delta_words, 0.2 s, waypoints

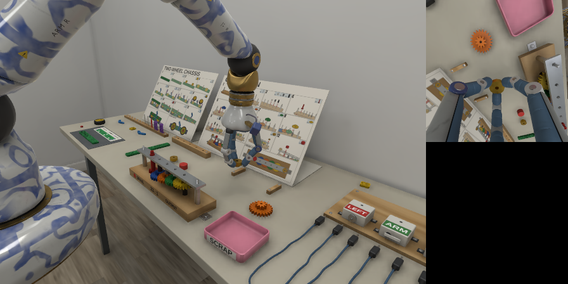R 65 303 639, -2 100 0, -97 -2 23, 21, tips 0 -18 146, 15 9 146, -17 9 146. Base. Camera 415, 0 37 93, 100 -1 0

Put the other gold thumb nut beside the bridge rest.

R right 22 down 37 away 14 cw 20 tipright 1 close 14t500510496i488494495m514491493 B500500500
